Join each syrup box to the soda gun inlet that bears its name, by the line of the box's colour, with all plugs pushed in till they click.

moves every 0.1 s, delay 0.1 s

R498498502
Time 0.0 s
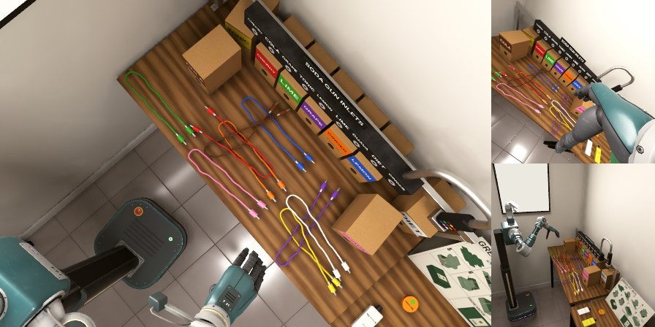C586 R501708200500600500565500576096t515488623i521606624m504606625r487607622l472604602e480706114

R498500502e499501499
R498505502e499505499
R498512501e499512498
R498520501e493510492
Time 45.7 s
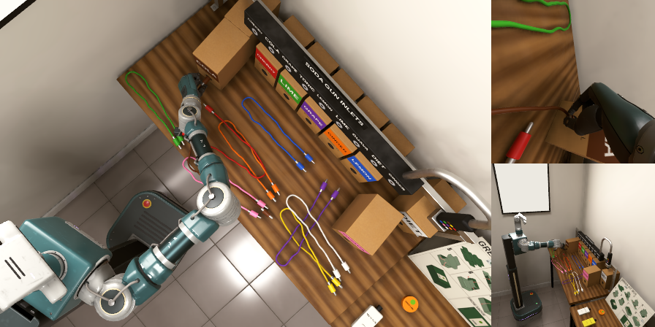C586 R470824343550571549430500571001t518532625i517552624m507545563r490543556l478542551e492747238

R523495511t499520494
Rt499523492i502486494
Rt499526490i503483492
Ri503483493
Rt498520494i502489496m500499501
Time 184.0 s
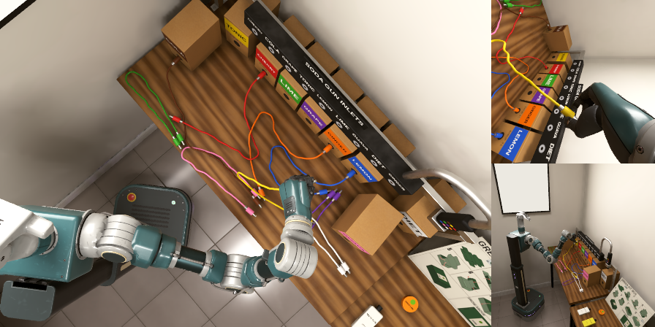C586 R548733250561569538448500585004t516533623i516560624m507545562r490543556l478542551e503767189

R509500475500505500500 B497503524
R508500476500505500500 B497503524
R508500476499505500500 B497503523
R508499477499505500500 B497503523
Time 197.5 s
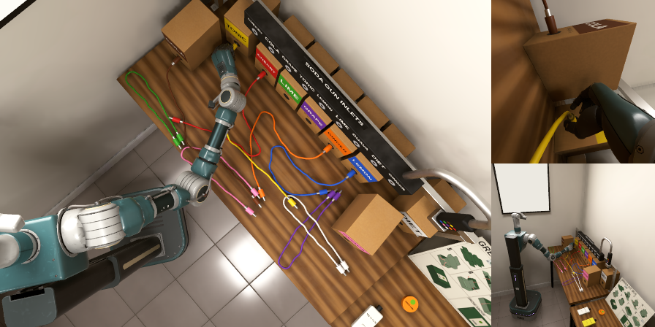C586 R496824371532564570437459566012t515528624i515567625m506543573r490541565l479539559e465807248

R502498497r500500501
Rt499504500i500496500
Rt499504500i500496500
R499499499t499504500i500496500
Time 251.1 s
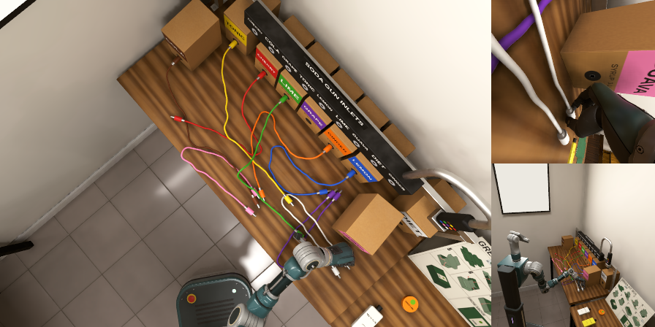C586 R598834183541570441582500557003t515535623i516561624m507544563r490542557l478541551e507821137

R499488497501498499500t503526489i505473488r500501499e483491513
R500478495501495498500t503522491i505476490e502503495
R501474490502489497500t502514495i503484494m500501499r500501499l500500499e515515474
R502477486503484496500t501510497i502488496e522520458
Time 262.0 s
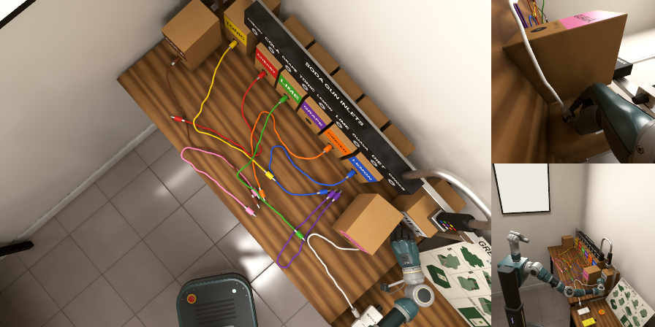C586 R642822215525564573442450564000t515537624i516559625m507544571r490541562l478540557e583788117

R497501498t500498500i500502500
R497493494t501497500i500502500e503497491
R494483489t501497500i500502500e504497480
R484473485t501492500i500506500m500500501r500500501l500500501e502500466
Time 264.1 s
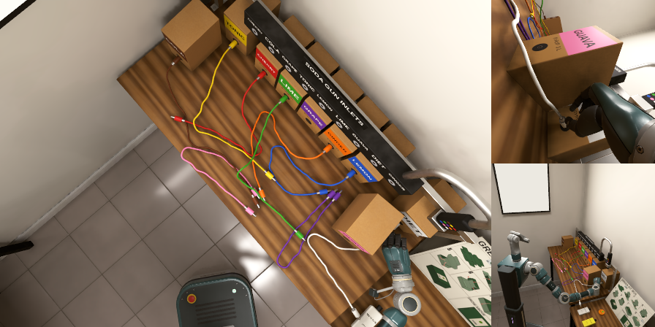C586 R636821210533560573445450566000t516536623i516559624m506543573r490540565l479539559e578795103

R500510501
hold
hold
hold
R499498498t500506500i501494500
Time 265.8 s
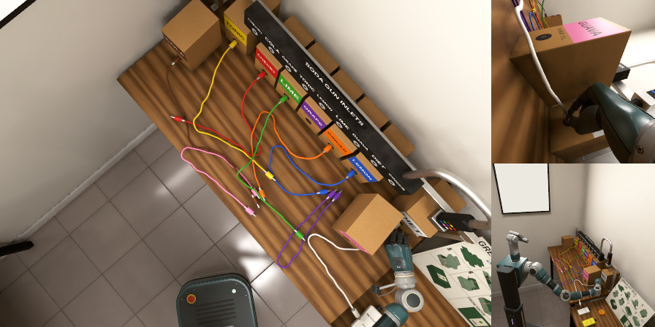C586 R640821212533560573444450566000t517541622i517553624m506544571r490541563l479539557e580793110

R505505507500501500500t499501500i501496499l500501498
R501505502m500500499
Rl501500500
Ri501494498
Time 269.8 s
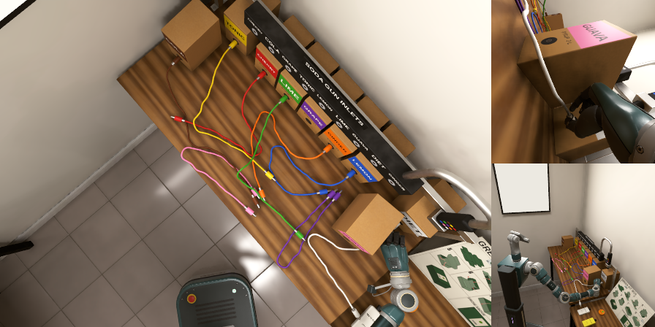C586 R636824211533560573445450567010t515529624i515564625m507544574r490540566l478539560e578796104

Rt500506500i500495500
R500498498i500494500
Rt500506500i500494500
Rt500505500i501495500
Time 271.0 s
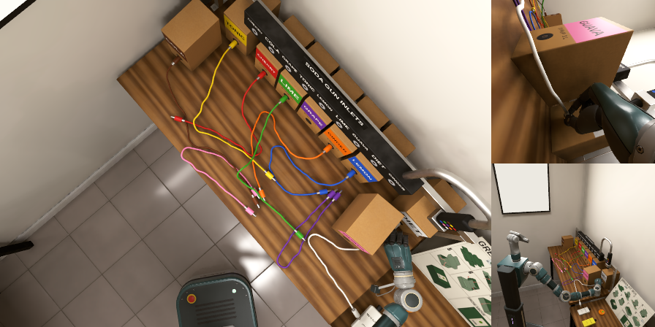C586 R638822212532560573444449566000t516538624i516555625m506544572r490540564l479539558e579794107

R510500507r500501498
R506503507m500500498r500501498l500501498
R501505503r500500498
R500506500m500500498
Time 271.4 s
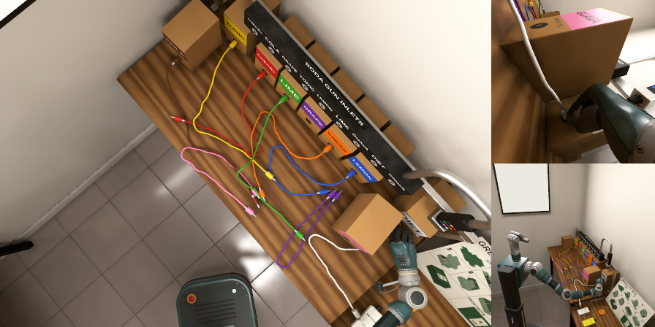C586 R642821214533560573445449566000t515541623i516554625m506544569r490541562l478540555e580792112

hold
R501504500r500501499l500500499
Rm500500498r500501498
R500504500l500500498
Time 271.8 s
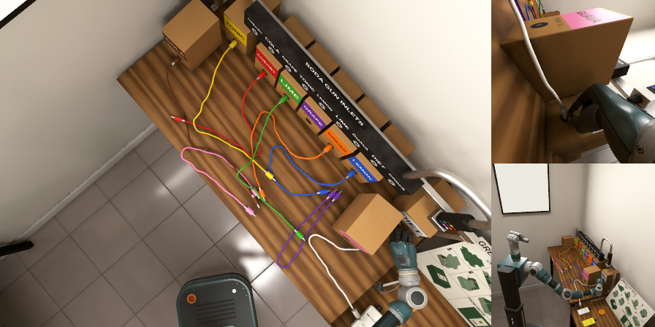C586 R642821214533560573445449566000t515542623i516555625m506544568r490541560l478540555e580792112

Rm500500498
Rr499500499
Rm500500498r499500499l501501499
Rt500501500l500501499
Rt500497500i500499499m500500501r500500501l501500501
Rt500489501i500507500m500500502r500500503l500499502
Rt500485501i499513500m500499507r500499504l501498506
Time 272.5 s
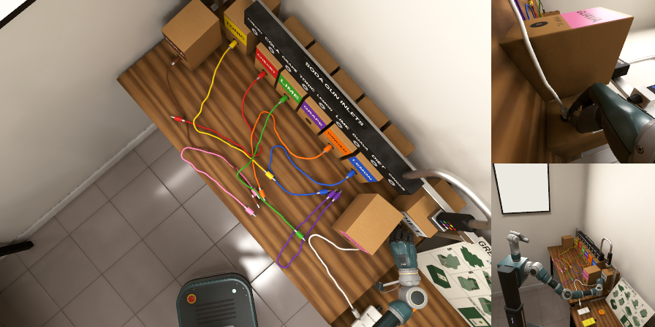C586 R642821214533560573445449566000t515541623i516555625m506544565r490542558l478541553e581792112

Rt500487501i499513500m500500505l500499504
Ri499510501m500501504r500500502l500500503
Rm500500502r500500502l500500502
Ri499500500m500500502
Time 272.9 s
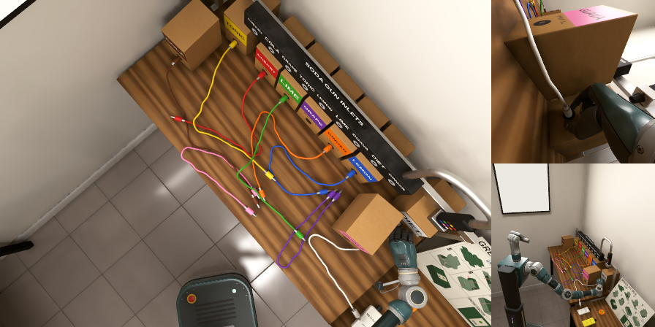C586 R642823214533560573445450567015t515526624i515569625m506544571r490541563l478539558e580793112

Ri500498500r500500502
Rm500500502
R498497498r500499501
R497489493m500500501r500499501
R494480487
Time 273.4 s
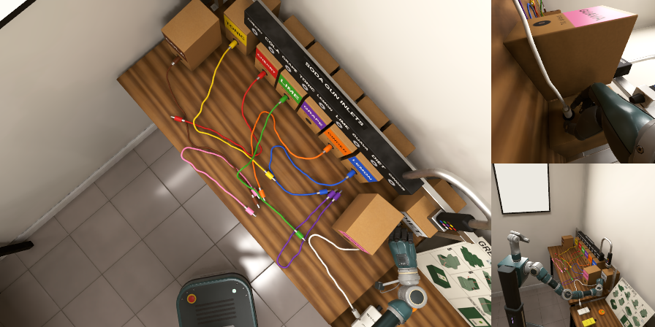C586 R642823214533560573445450567016t515525624i515569626m506544574r490541565l478539559e580793112

R482473483e502498467
R471473483e499499460
R470478486
R478485491
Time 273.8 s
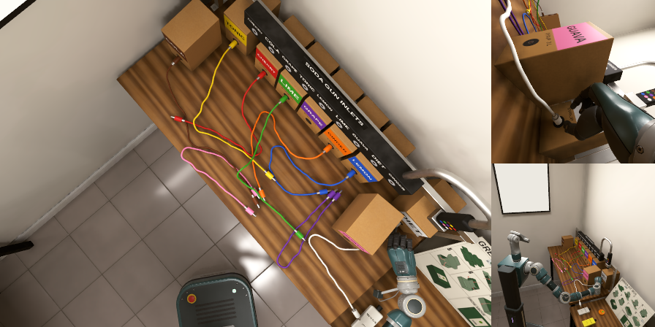C586 R634812208533560573445450567016t515525624i515569626m506544574r490540566l478539559e580792095

R488493496
R495498499
R498499500
hold
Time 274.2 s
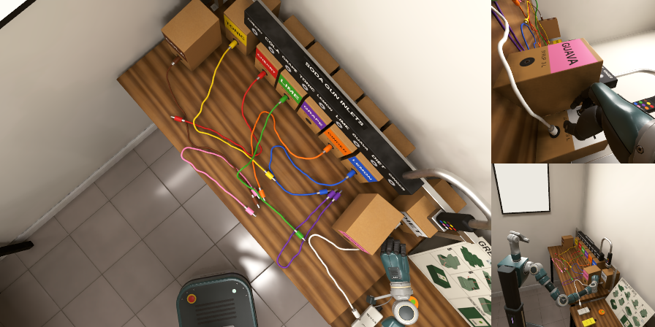C586 R630810206533560573445450567016t515525624i515569626m506544574r490540566l478539559e579792092

hold
hold
hold
R505508502t500499500i500498499
R511518505t500510498i501488497m500500499r500500499l501500499
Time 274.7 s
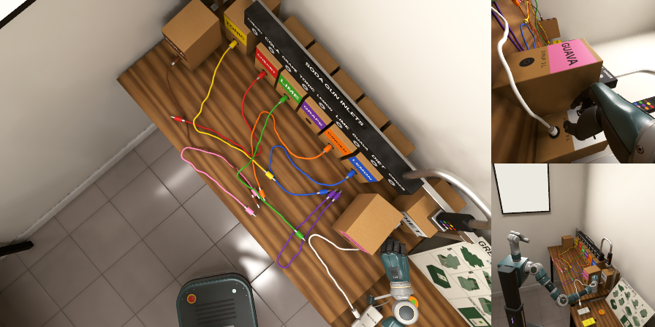C586 R630810207533560573445450567016t515525624i515569626m506544574r490540566l478539559e579792092

R515525508t500501501i500498500m499500500r500500501l501500500
R513525510t501507499i501494499m500500499r500501500
R507521509t502519494i503482494m500500497r500501498l500500498
R500516508t500499501i499503501m500500501r500500501l500500501
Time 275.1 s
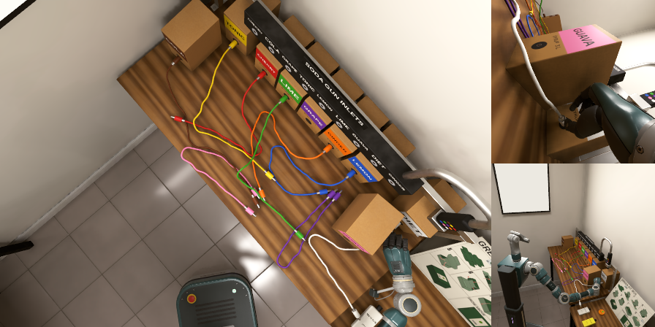C586 R636820210533560573445449567006t516531624i516561624m506544574r490540566l479539559e579795101

R498509504t499493502r500499501l500500501
R498504501m500500502
R499500500t499494501
Rt500498500
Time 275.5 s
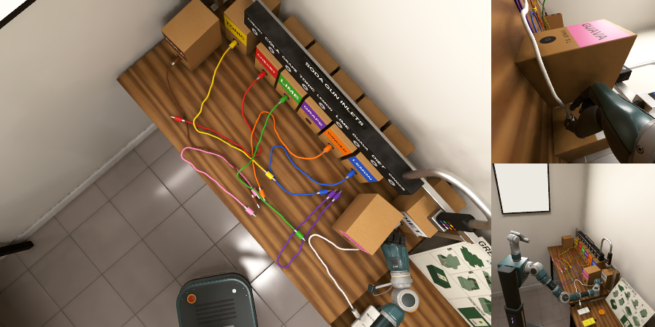C586 R636823212533560573445450567012t515528625i515565626m506544575r490540566l479539560e578796105

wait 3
R499500499t500503500i500496500
R499501499t500505500i501494500
Rt500505500i501494500
Rt500504500i501494500
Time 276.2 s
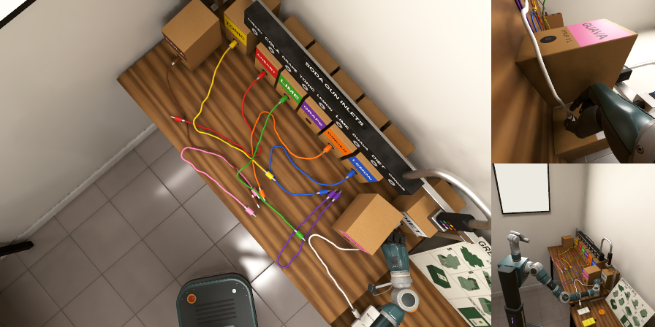C586 R636824212533560573445450567008t515530624i515562626m506544574r490540566l479539560e578796105

Rt500504500
Rt500504500
R503499501t500503499i500495498
R506499503t501512496i502486495m500500497r500501498l500500498e506493511
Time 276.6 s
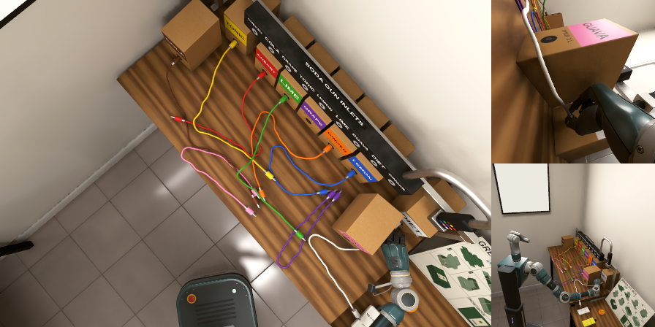C586 R636824212533560573445450567001t515534625i516557626m506544574r490540566l479539560e578796105

R505498503t502519492i504478490r500500497l501500497
Rt502521491i505477489m500500497r500500497
Rt502524490i505475488m500500497r500500497l501501497
R502500501t502525489i505473487m500500497r500500497
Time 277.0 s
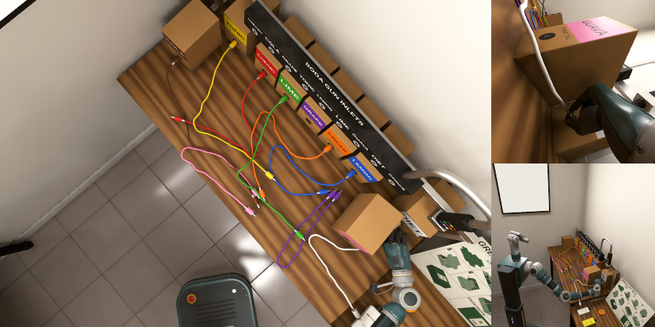C586 R637823213533560573445450566000t516536624i516555625m506544571r490540563l479539557e579795107

Rt503527488i506472486m500500497r500500497l500500498
Rt502526489i505473487m500500497r500500497l500500498
Rt502524490i505475488m500500497l500500498
R503500502t501520493i504479491m500500497r500501497l500501498
R505499502t501517494i503482493m500500497l500501498
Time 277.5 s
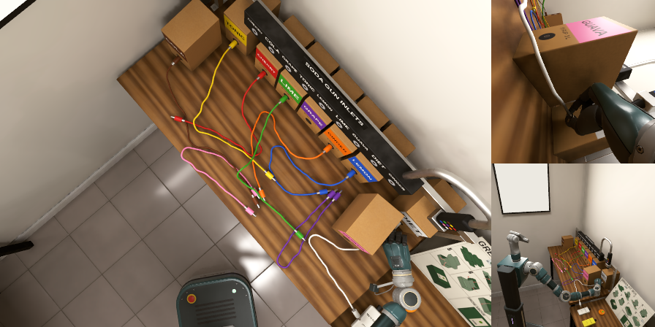C586 R637823212533560573445450566000t516536624i516555625m506544567r490540559l479540554e579795107

R507499503t501514495i503485494m500500497r500501498
R508498504t500512496i502487495m500501498r500501499l500501499
Rt499509498i501489497m500501498r500501499l500501499
R507499504
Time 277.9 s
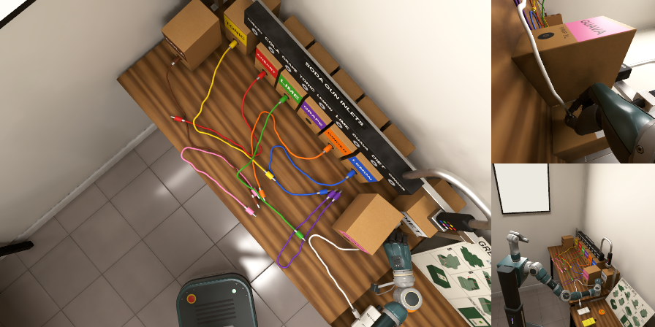C586 R638823213532560573444449566000t517536624i517555625m506544563r490541557l478541552e579794109

Rt499510497i502489496r499501499
Rt499509498i502491497
Rt499507498i501492498m500500501r500501500l501500501
Rt498505498i500494498m500499503r500500502l501499502
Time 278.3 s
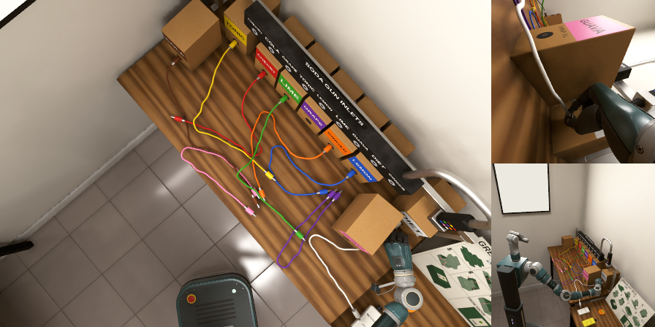C586 R638823213532560573444450566000t517535625i517555626m506545562r490542556l478542551e580794109

R508499504t498504499i500494498m500499504r500499503l501499503
R510499505i500495498m500499504r500499503l500499503
R511498506t498503499i500496499m500500504r500499503l500499503
R512498506m500500503r500500503
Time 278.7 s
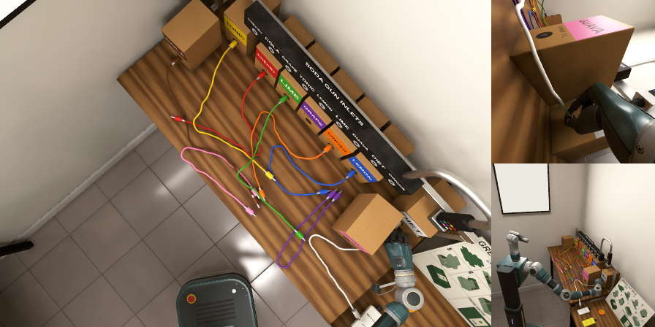C586 R638823213531561573444449566000t517535625i517555626m506544567r490541560l478541554e580793110

Rm500500503l501499502
Rr500500502
R511500506i499496499m500500502
Rl500500501
Rt497502500r500500501
R506501504t499501500i500497499
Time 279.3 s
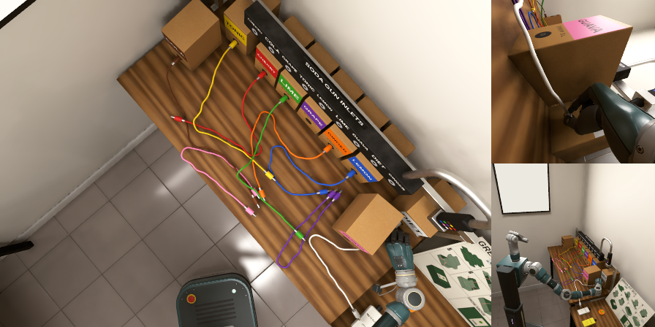C586 R639822213531561573444449566000t518535624i517556627m506544571r490541563l479540557e580793111

R497502499t501500500i501498500m500500499r500500499l500500499
R486503493t502498500i501500500r500500499
R488503493t501497500i501500499
R494497494t500496500i501499499
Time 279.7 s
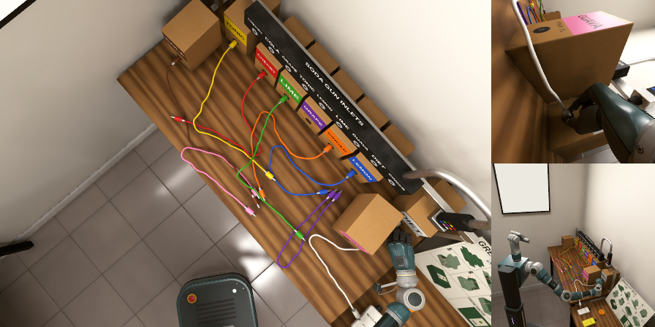C586 R639822212533560573445449567002t518535624i517560628m506544570r490541562l478540556e579795107

R498489492t500496500i500502499
R494479489t499492500i499513498m500500502r500500502l501500501
R484471488t498491500i498514498m500500503l500500502e504493473
R479473490t498494500i498510498r500500502
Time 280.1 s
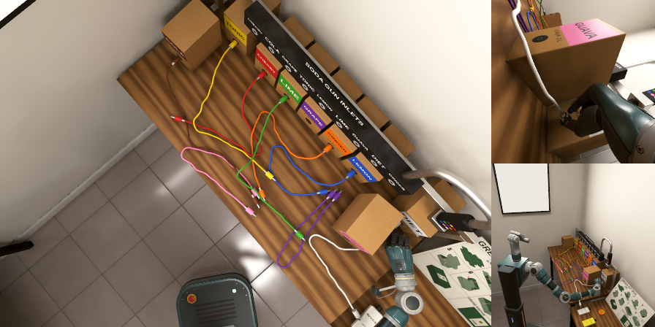C586 R638818210533560573445450567006t517530624i517559627m506544571r490541563l478540557e579794102

R481479493t498498500m500500502r500500502l500500502
R488488497
R494495499r500499501
hold
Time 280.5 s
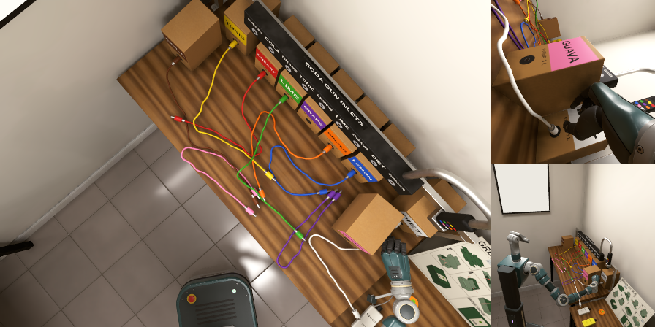C586 R631810207533560573445450567017t515525624i515569625m506544574r490541565l478539559e580792093

R499499499
hold
hold
hold
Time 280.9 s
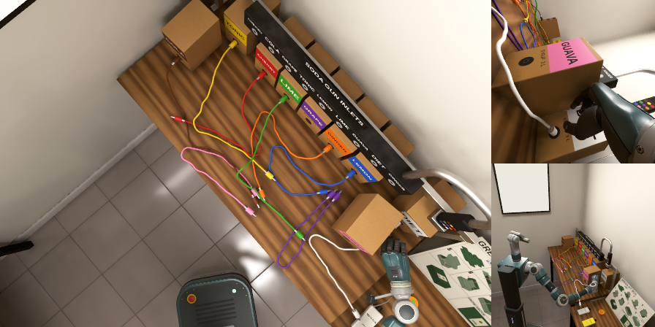C586 R631810207533560573445450567016t515525624i515569625m506544574r490540566l478539559e580792093

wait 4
R499500500
hold
hold
hold
R494490491t500498500i500503500
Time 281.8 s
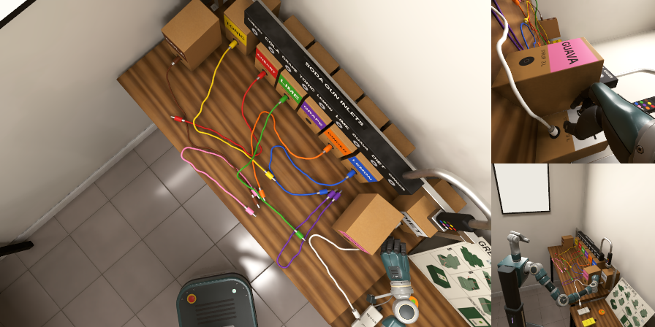C586 R631810207533560573445450567016t515525624i515569625m506544574r490540566l478539559e580792093

R490479483
R487463478499500499500t500498500i500502500
R488452479498500498500e508474471
R488444484497501498500e512466475
